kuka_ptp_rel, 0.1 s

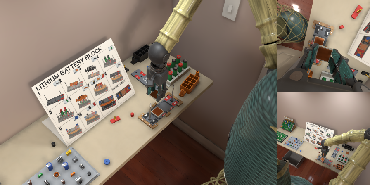R joints 142 28 27 131 -66 -42 -6, 548 -159 963, 1 1 -100, 95 -30 1, 45. Torso joints 643. Camera 238 683 1964, 28 -60 -75, -91 -42 0

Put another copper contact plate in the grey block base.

PTP_REL {A1 0.08, A2 -0.15, A3 -1.51, A4 1.48, A5 -2.30, A6 1.57, A7 2.36}
GRIP(33.9)
